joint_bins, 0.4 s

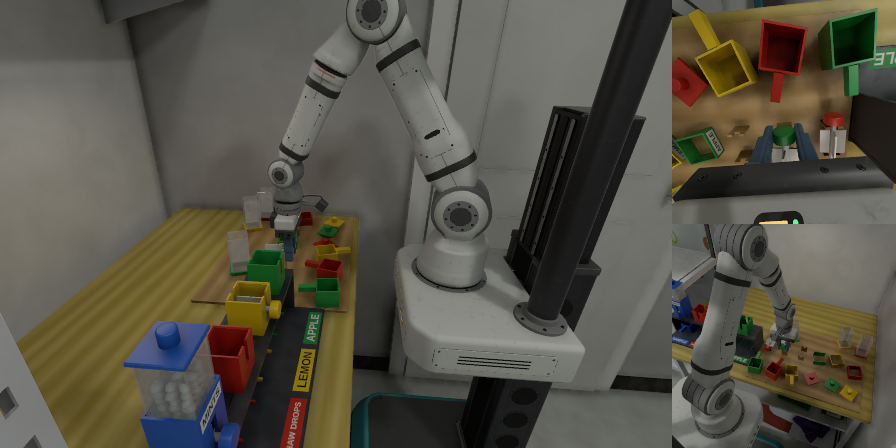R joints 14 25 129 0 26 -13, 445 -94 80, -1 0 -100, 0 100 0, 29. Torso joints 504. Base. Camera 275 688 549, 6 -90 -43, -100 -8 2

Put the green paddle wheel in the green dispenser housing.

108 87 128 129 169 147 49 128 128 128 128
